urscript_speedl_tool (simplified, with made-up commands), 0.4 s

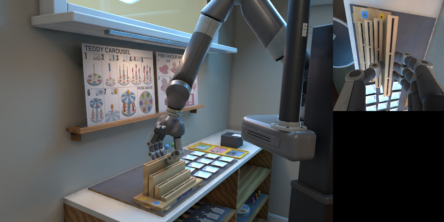R -1 338 1060, -18 98 11, -82 -21 53, 17, tips 0 -21 174, 30 20 177, 0 20 177, -30 19 177. Base. Camera 478, 0 14 99, 100 -3 0

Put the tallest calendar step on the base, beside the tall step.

speedl(in_tool([0.000, -0.002, 0.008, 0.00, 0.00, 0.00]), a=5)
rq_move(252)
set_thumb([0.000, -0.001, 0.002])
set_index([0.000, -0.002, 0.000])
set_middle([0.000, 0.000, 0.000])
set_ring([0.000, 0.000, 0.000])
set_base([0.000, 0.000, 0.000])
